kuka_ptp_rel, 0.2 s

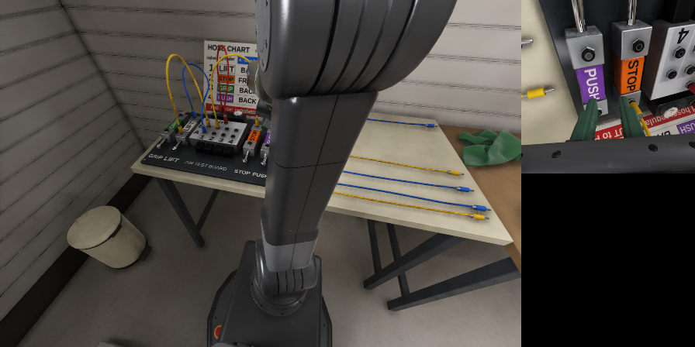R joints -21 10 99 9 46 18, 484 124 103, 36 26 -90, -3 96 26, 26. Torso joints 287. Base. Head 13 48. Camera -93 18 506, 65 15 -74, 23 -97 0

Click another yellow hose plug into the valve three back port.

PTP_REL {A1 4.08, A2 0.81, A3 -2.67, A4 4.85, A5 5.96, A6 0.49}
